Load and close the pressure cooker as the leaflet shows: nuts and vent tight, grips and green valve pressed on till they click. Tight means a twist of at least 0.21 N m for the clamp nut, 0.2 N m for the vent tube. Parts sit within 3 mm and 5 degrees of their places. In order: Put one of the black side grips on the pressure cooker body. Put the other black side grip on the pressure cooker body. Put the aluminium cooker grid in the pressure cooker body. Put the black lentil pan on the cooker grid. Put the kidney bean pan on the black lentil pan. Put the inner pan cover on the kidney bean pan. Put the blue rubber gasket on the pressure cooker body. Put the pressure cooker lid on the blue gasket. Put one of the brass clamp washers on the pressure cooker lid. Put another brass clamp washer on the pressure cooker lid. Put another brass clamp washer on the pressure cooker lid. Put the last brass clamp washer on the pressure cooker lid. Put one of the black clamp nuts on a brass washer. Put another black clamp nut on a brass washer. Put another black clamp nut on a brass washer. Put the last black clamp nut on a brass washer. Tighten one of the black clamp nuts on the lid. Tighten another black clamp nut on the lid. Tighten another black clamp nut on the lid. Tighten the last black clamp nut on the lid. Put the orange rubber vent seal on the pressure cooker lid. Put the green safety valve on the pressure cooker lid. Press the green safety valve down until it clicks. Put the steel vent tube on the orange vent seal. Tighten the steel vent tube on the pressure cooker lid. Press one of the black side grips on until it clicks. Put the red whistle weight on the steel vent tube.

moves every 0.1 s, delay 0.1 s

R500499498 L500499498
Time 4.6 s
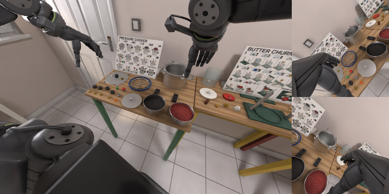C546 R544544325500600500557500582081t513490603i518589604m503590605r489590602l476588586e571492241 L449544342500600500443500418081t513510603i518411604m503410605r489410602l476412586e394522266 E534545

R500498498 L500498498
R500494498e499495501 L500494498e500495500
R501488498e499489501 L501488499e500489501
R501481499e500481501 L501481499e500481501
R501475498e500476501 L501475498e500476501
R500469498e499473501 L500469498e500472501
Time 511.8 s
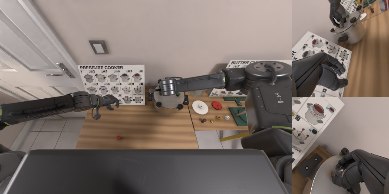C559 R528630337500600500509500600020t513522605i520555605m505554605r491535547l482535543e596559299 L457632312501600500429500430016t513475605i520446606m506446606r492467556l482467550e379562261 E500558

R501500499499443500500t500499500i500503500m500503500e526478484
R502500498499430500500t500498500i500503500m500503500
R502499498500436501500t499497499i500503500m500504500e512463492
R502497499501452502500m500504500r500500501l500500501
R501497500501469502500t500498500i500502500r500499503l500498502
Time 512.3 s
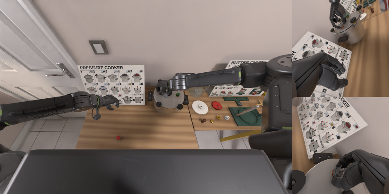C559 R528631337501600499439502579027t513519604i520559605m505558605r491535547l482535543e603551295 L457632312500600500429500430016t513475605i520446606m506446606r492467556l482467550e379562261 E500558

R500498500500479501500r500498504l501498503
R500499500500483501500m501501500r500499505l501498503
R500499499500484500500l501500504
R501499499500484500500r500500503l500500503e474468511
R501499498499484500500l500500502e472470511
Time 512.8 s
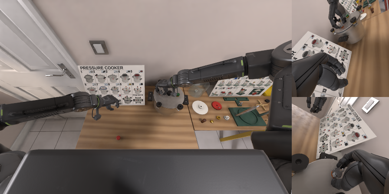C559 R528630337500600499418501557031t513518604i520561605m505561605r491534553l482533548e600541297 L457632312500600500429500430016t513475605i520446606m506446606r492467556l482467550e379562261 E500558

R499499500500485500500r500500502l500500502e486489506
R499499501501484500500
R499500500501475500500e532556487
R502500498500463500500e533574484
R505499498499452501500
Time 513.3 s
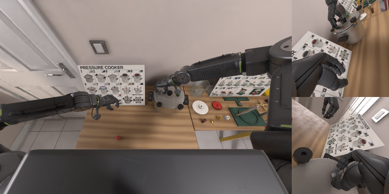C559 R528630337501600499406502534031t513518604i520561605m506561605r491534555l482533550e599540298 L457632311501600500429501430016t513475605i520446606m506446606r492467556l482467550e380562261 E500558

R505498499499441501500
R502498499499432502500e471534516
R498499499500427502500t500505499i500498500m500498500l500500499
R497499499499430502500t500503500l501500500e448510526
R498499498500451502500t500504500i500501500m500496500
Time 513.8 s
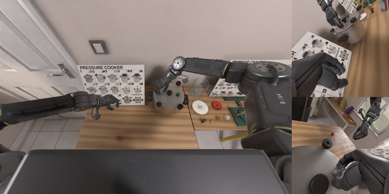C559 R529630337501600500412501453028t513520604i520560605m506560605r491534555l482533550e597560299 L457632312500600500429500430016t513475605i520446606m506446606r492467556l482467550e379562260 E500558

R499499498500479500500t500503500m500496500
R501500498501517499500t499503500m500496500e511495496
R502500499501546498500t500501500i500498500m499500500
R503499499500565499500t500506498i500495499m500498499r500500499l500500499e544486477
R502499499500570500500t501512497i499492499m500495498r500500497l500500498
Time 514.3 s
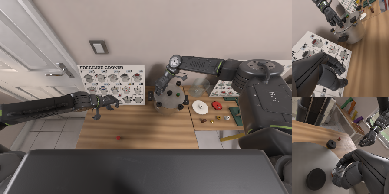C559 R529630337501600500413501450023t512523604i520560605m505556605r491534555l483533550e592560301 L457632311501600500429500430016t513475605i520446606m506446606r492467556l482467550e379562260 E500558

R501498499500565501500t501515496i499492499m500493498e529473483
R500498499501556501500t502512497l501500498
R500498499501549501500t502512496i499492498m499491497r500500498l501500498
R500499499501543501500t502513496r500500498e490455505
R499499497500537502500i499492498r500500498l500500498
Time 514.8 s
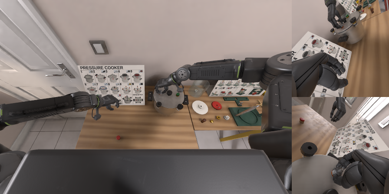C559 R529630338502600499405502530017t513526604i520557605m505554605r492534552l483533547e602549296 L457632312500600500429500430016t513475605i520446606m506446606r492467556l482467550e379562261 E500558

R499498496500534502500t501514496i499492498m500495498r500500498l500500498e507503495
R499498497500532502500e518529489
R500498498501535501500r500501498l500500498
R500499499501546500500
R500499499501559499500t505514495r500501498l500501499e496539501
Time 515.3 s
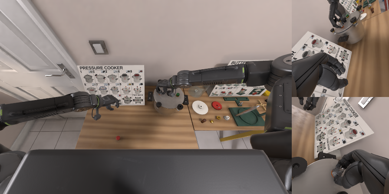C559 R528630337501600498429501570016t510526604i520556605m504554604r492534549l482533544e604549293 L457632311500600500429500430016t513475605i520446606m506446606r492467556l482467550e379562260 E500558

R499498500501570500500e479530513
R499498500502571500500t504510497i499494499m500495499e466519522
R499498500502552500500t501504500i500498500m500499500r500500501e469505521
R500498500502525499500t499500500i500501500m500501500l500499500
R500499500501487499500t500500499i500502500m500503500e504488499
